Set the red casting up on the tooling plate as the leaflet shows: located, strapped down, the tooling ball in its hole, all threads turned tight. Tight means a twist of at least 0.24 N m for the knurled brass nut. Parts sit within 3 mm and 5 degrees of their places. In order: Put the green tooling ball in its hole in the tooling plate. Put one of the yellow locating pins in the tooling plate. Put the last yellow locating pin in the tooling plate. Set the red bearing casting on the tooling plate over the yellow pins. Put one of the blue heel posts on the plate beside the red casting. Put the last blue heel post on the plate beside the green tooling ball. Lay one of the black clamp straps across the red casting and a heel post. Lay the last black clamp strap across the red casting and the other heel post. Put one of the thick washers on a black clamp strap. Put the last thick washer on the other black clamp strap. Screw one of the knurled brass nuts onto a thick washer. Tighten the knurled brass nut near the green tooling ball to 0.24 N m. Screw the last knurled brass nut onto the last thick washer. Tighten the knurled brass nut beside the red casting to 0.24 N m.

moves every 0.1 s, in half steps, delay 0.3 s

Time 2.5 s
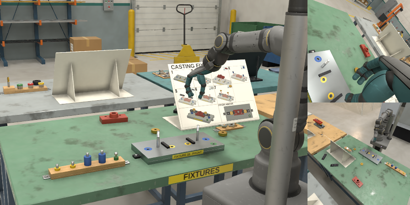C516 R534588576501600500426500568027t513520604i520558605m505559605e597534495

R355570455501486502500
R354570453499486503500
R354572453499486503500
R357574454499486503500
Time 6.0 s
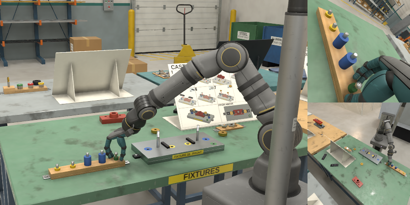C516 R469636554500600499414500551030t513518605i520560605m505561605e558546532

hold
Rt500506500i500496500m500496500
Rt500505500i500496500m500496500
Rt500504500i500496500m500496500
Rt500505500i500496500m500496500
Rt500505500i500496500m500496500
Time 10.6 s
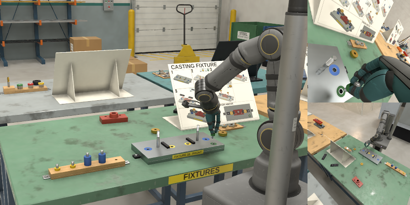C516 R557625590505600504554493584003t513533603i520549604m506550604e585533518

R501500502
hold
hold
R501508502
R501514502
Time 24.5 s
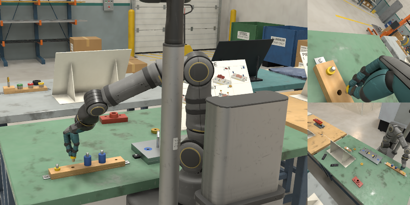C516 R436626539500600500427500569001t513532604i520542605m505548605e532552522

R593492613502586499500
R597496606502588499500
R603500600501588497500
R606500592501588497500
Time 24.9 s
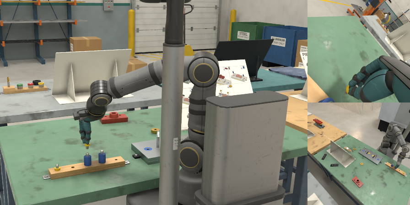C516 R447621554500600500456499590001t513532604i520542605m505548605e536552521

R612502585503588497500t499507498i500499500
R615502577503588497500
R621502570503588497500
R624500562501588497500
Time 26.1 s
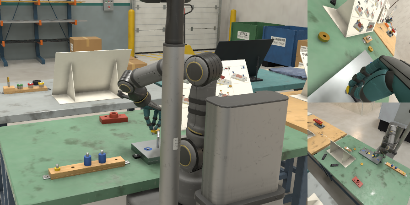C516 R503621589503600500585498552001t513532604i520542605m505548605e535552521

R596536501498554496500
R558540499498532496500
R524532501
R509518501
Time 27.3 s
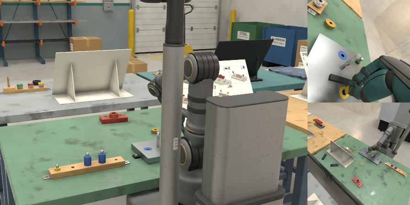C516 R534629591505600498600495494001t513532604i520542605m505548605e534552525

R500512500
hold
hold
hold
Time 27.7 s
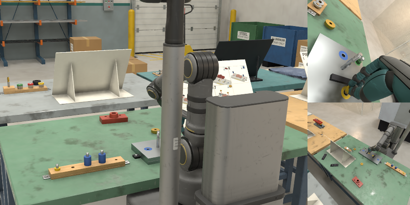C516 R534630591507600499600493493001t513532604i520542605m505548605e534552526

R501500502
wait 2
R501506502t499503499m500497498
R501512502t501500500i500499500m500499500
R501512502t500499500i500501500m500501500
Rt500499500i500502500m500502500
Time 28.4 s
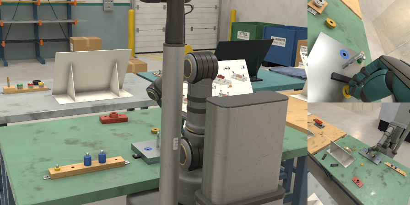C516 R534631591507600499600493493001t513532604i520542605m505548605e534552526

Rt500498500i500504500m500502500
Rt500497500i500504500m500503500
Rt500492500i500513500m500508500
Rm500506500
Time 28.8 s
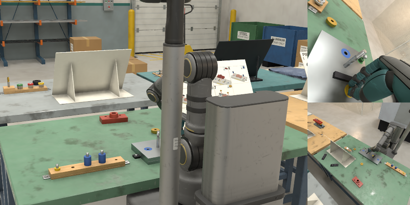C516 R534633591507600499600493493004t513530604i520543605m505549606e533552527

Rt500495500
hold
R494488501500496500500t500498500i500503500m500502500
R483468501500490500500
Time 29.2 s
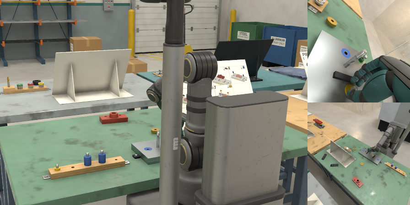C516 R534633591507600499600493493018t513524605i520553605m505556606e533552527

R457450501500474500500
R424442500500452500500
R392448496500430500500
R370456490499414503500
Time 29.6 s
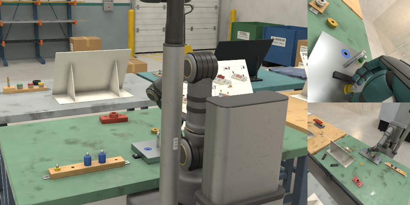C516 R533631591507600499600493495024t513521604i520558605m505558606e534552526

R361468485499408503500
R361476479499404503500
R363480473499404503500
R365482468497404503500
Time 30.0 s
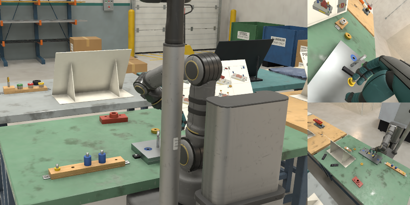C516 R518623590507600501596493528025t513521604i520558605m505559606e536552521

R368484460497404503500
R370484455497402503500
R374484449497402503500e519502498
R379484445496402502500
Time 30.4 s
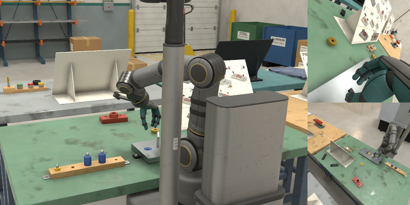C516 R495619586504600503568494573025t513521604i520558605m505559606e538553518

R381486440496402502500
R385486434496402502500
R387484428497404503500
R390484421496404502500
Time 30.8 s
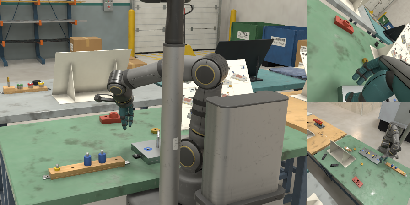C516 R474616578502600503519496598025t513521604i520558605m505559606e540553518

R394486414496404502500
R396486409498402501500
R400490403498402501500
R402496398496402502500
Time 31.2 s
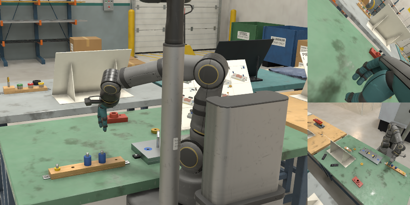C516 R455614567500600502465498594025t513521604i520558605m505559606e541553519

R408514396496404500500
R414538395496408500500
R429568409498422501500
R449596430498444501500
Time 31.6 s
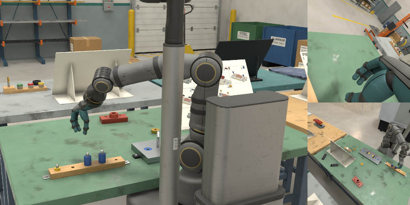C516 R439612551500600502421499562025t513521604i520558605m505559606e537552522

R469604459498466501500
R488594481
R495566493
R502536499
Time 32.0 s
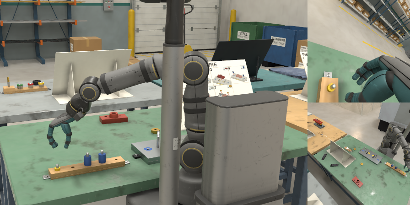C516 R426621535501600501402500520025t513521604i520558605m505559606e528553526

hold
hold
hold
hold
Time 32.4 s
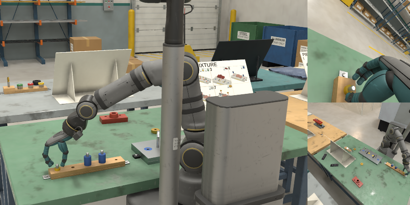C516 R424634532501600500401501513025t513521604i520558605m505559606e522554527

Rt500506500i500496500m500494499
hold
Ri500496500m500494500
Rt500505500i500495500m500495500
Rt500504500m500495500
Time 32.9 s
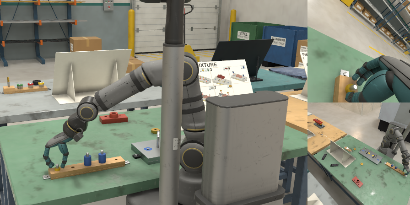C516 R425634532500600500401500513021t513523605i520557605m505556605e522554527

Rt500504500i500495500m500495500
Rt500505500i500495500m500495500
Rt500505500i500495500m500495500
Rt500500499i500495500m500499500
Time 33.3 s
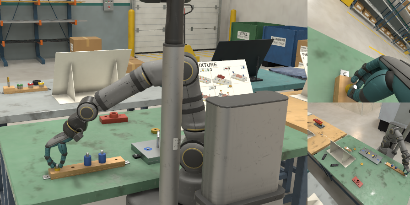C516 R425634532500600500401500513009t513529605i520551605m505549605e522554527

Rt500499499i500495500m500500499
Rt500504499i500499500m500497499
R501500502t501510498i499499499m500495498
hold
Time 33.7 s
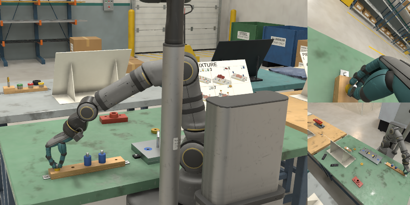C516 R425634532500600500401500513004t513530605i520546606m506547606e522554527

Ri499498499
R501496502
R501490502
R499482503t500507498
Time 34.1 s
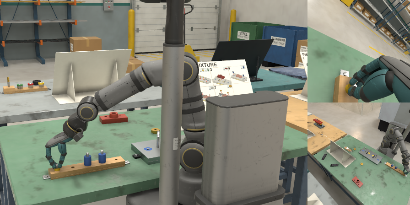C516 R425634532500600500401500513003t513531605i520546605m506546606e522554527

R501474502
R501470502
R501470502
R501476502
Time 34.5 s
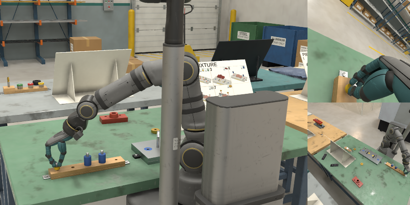C516 R424633532500600500401500513003t513531605i520546606m506546606e522553527

R501484502
hold
hold
hold
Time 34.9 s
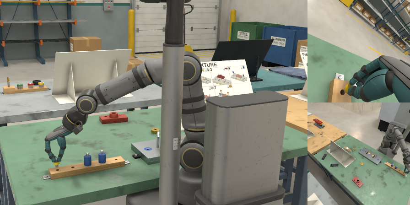C516 R424628532500600500401500513003t513531605i520546606m506546606e524553527

R509480507500508500500
R523460514500522500500
R551450528500548500500
R576450542500574500500
R594458553500596500500
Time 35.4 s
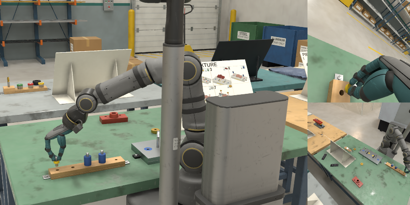C516 R425627532500600500401500514003t513531605i520546606m506546606e524553526

R604464560503608501500t499508497i499496498
R609470562503612501500t499509497m499495498
R612474563503614501500
R612476563502616499500t500509497
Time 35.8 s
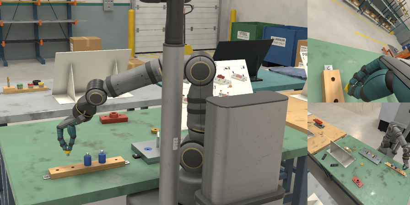C516 R435620537501600499411501546003t513531605i520546606m506546606e535552523

R612478563501616497500e515504485
R611478562501616497500e505502491
R611480562501614497500
R613480561501616497500
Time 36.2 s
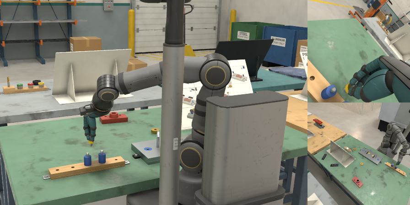C516 R452615547499600500456500590002t512531605i520546605m505546606e544553518

R613480563500616496500
R613480561500616496500
R613480561500614496500
R613482561500614496500
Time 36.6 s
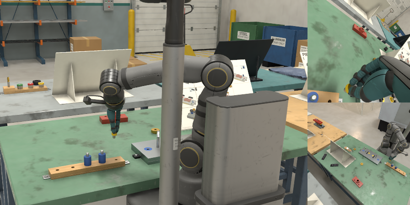C516 R470612557499600500519500598002t513532605i520546605m505546606e545554516

R613484563499614498500
R612490563499616498500
R611502562499614498500
R608524561498612496500
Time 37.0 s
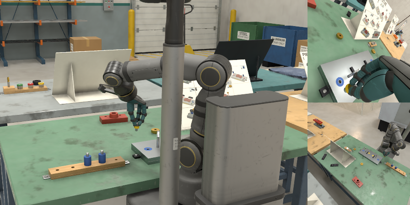C516 R488609567501600500574500567002t513532605i520546605m505546606e542554515

R602550557499602498500
R581580544499582498500
R559598531499558498500
R533594516499534498500
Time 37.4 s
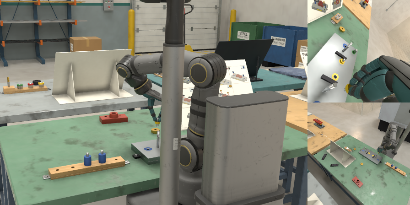C516 R506609577500600499600500509002t513532605i520546605m505546606e537553519

R517576508
R505548502
hold
Rt500507498i499497499
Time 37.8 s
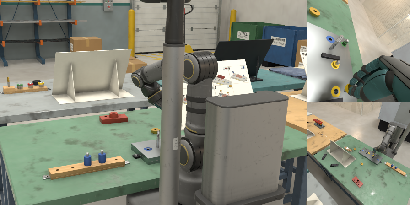C516 R517622583501600498595499470002t513532605i520546605m505546606e533552527

R501500502t500506499i500498500
hold
hold
R501502502497500499500t500507498
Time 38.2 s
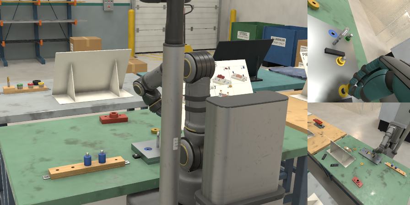C516 R518629583501600498595498468002t513532605i520546605m505546606e531552529

R499504503496500500500
R499506503495500498500
R501508502496500500500
R501510502
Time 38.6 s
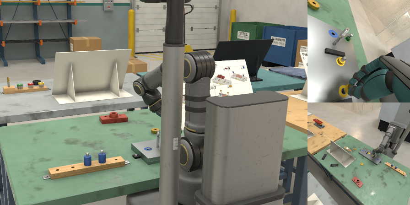C516 R518629583501600498595498468002t513531605i521546606m505546606e531552529

R501512502
hold
R501506502
hold
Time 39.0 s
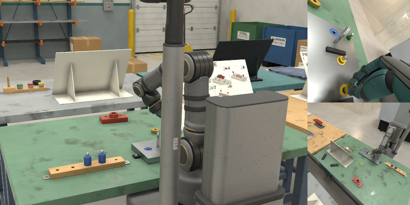C516 R518630583501600495595497468002t513532605i521546606m505546606e530553531

hold
hold
hold
hold
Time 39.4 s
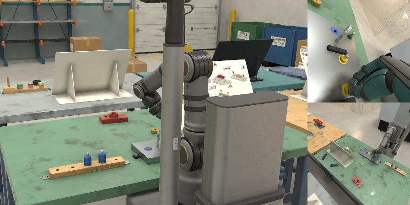C516 R518631583501600495595497468002t513532605i521546606m505546606e530553531

hold
R500500500
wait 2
R500506500t500503499i499499499m500498499
R500510500t500499500i500499500m500499500
R500510500i500501500m500501500
R501506502t500499500i500502500m500502500
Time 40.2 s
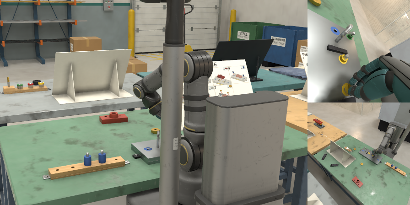C516 R518631583501600495595497468002t513532605i521546606m505546606e530553531

Rt500498500i500503500m500503500
Rt500497500i500504500m500503500
Rt500493499i500508499m500508499
Rt500493499i500508500m500508499
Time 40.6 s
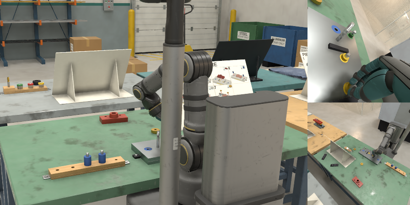C516 R518633583501600495595497468005t513530605i521547606m505548606e530553532

Rm500506499
Rm500502500
R498490505500496500500t500496500i500503500m500503500
R489472515500488500500t500491500i499508500m500508500
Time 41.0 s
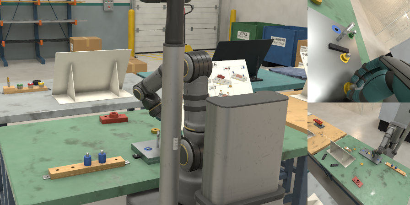C516 R518633583501600495595497468018t513524605i520554605m505555605e530553532

R473460538501470497500t500487500i499513500m500514500
R452458566501448497500t500486500i500514500m500514500
R436466590501430497500
R425474606501420497500
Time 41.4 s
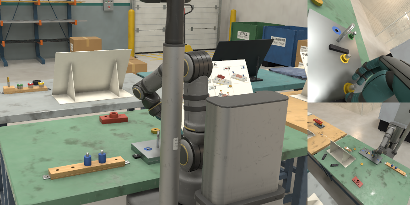C516 R518631583502600495595497470028t513519604i520560605m505560605e530553532

R421482610501414497500
R418488613503410497500
R418492613504410498500
R418494613506410498500
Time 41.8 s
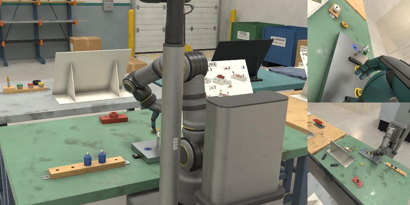C516 R509625596504600496600496503055t513506604i520573606m505573605e526554536

R418494613506410499500
R418494615506408499500
R418494615504408500500
R420494614504408500500
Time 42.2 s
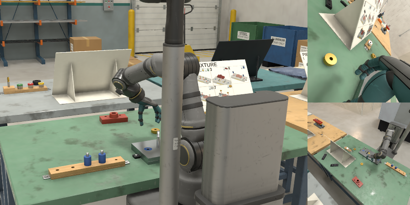C516 R496624614507600500586494550056t513505604i520573606m505573605e521556543

R420494614505410502500
R420494614506410504500
R420494614506410504500
R421496616506408504500
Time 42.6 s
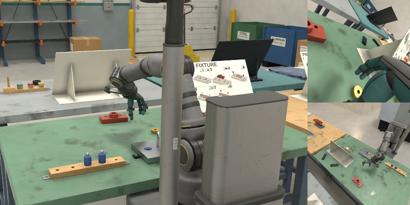C516 R482623633506600505551493586056t513505604i520573606m505573605e518559549

R422498613506410504500
R427504609506414504500
R440510595505430507500
R461522571505450507500
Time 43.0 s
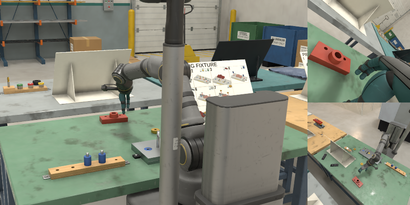C516 R468622651502600508503492600056t513505604i520573605m505573605e517564559

R479522544504470505500
R492516521
hold
R499502503501498502500
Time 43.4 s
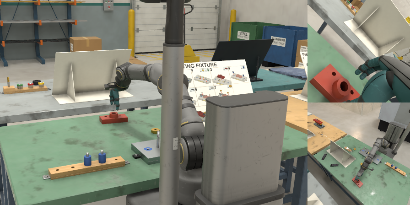C516 R457624666497599510462490592056t513505604i520573605m505573605e517578574

R501500502
hold
hold
R501516497
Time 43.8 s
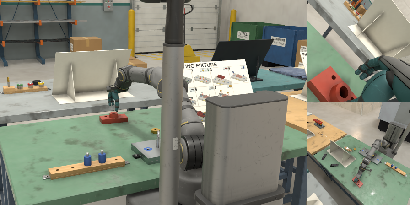C516 R456626669495599511456488589056t513505604i520573605m505573605e517581577

R500532496
R498542496
R499542498
R498536501
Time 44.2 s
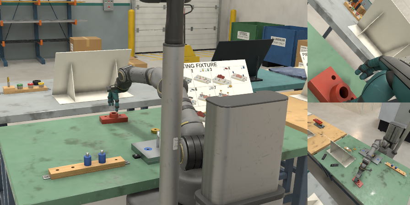C516 R456626669495599511456488589056t513505604i520573605m505573605e517581577

R499528503
hold
hold
hold
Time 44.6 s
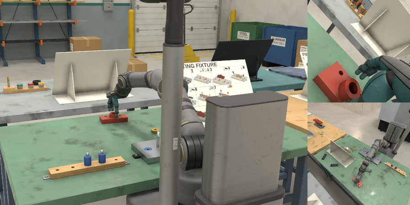C516 R456633669495599511456488589056t513505604i520573605m505573605e517582577

hold
Rt500506500i500496500m500495500
hold
Ri500496500m500495500
Rt500505500i500495500m500495500
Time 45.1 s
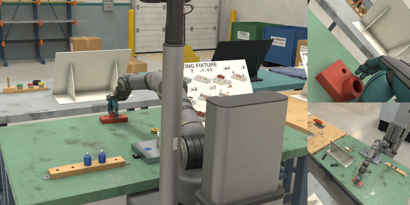C516 R456635669495599511456488589056t513505604i520573605m505573605e517582578

Rt500504500i500495500m500495500
Rt500504500i500495500m500495500
Rt500504500i500495500m500495500
Rt500499500i500494500m500495500
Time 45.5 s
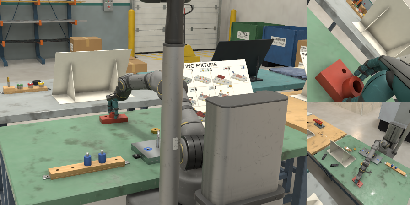C516 R456635669495599511456488589044t513511604i520569606m505568605e517582578

Ri500494500m500498500
Rt500501500i500499500
Rt501518497i499493499m500493498
Rt503534490i498486496m499486495
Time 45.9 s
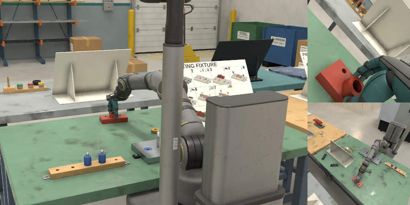C516 R456635669495599511456488589037t513513605i520562606m505562606e517582578

Rt505542482i497479493m499480491
Rt505540483
R501496502t505542482i497477492m500479491
R501490502
R500480500
R500470500
